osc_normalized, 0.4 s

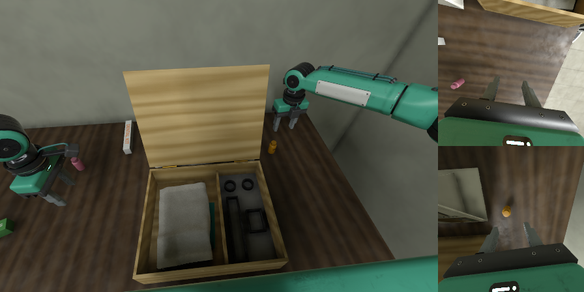R 668 -312 159, 0 0 -100, 11 -99 0, 56. L 429 375 209, 0 0 -100, -100 0 0, 50. Base. Head -6 49. Camera 133 -7 687, 66 -7 -75, -10 -100 0

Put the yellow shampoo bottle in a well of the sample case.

[0.091, 0.094, -0.271, -0.003, 0.009, -0.136, -0.02, 0.000, 0.002, -0.001, 0.000, 0.000, 0.000, 0.08, 0.000, 0.000, 0.000, 0.000, 0.000]
